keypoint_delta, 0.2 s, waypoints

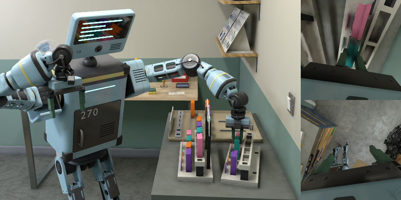R -317 423 1319, -1 100 0, -77 -1 -64, 110. L 402 722 1698, 1 100 1, 96 0 -29, 23. Base. Camera 833, -1 28 96, 100 3 0

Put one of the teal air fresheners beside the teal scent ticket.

R500500500 L500506500478499507522499493
